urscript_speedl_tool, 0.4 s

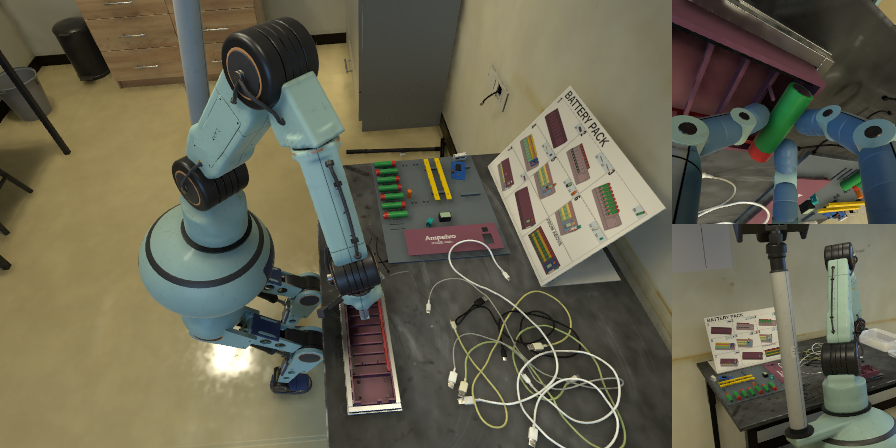R 22 827 477, 7 93 35, -10 -34 93, 21, tips 0 -21 146, 13 10 144, -15 10 144. Base. Camera 880, -4 77 64, 100 5 0

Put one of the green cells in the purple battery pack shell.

speedl(in_tool([0.000, -0.001, 0.005, 0.01, 0.24, 0.09]), a=5)
rq_move(246)
set_thumb([0.000, 0.000, 0.000])
set_index([0.003, 0.001, 0.001])
set_middle([0.000, 0.000, 0.000])
set_base([0.000, 0.000, 0.000])
